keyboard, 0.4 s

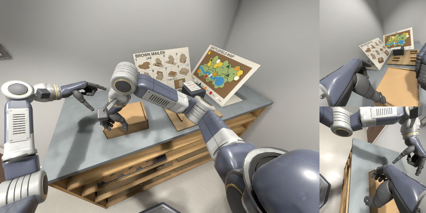R -171 380 284, 16 99 -3, -96 17 22, 60, tips 15 9 124, 21 84 126, 4 84 125, -13 85 122, -28 87 109. L -295 346 427, 53 83 17, -38 41 -83, 68, tips 20 8 125, 15 -106 123, 6 -44 76, -10 -41 68, -22 -39 63. Base. Head -19 43. Camera 1379, 0 68 73, 100 0 0

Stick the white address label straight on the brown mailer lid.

R> r1 s6 q3 L> a3 r1 w1 i3 x11 thumb -2 -10 0 index 0 15 1 middle 0 0 -1 little 0 0 -2
